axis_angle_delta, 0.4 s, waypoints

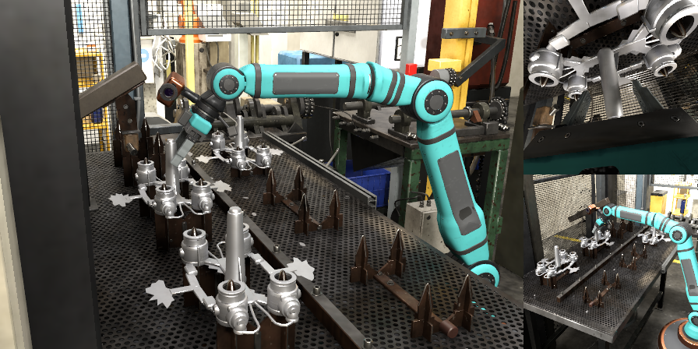R 767 543 1075, 47 35 -81, -60 80 0, 75. Camera 33 1710 1480, 37 -87 -31, -92 -40 1

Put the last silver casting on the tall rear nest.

position: -3.9 -7.3 7.0; rotation: 0.11 -0.29 -0.95 3.4
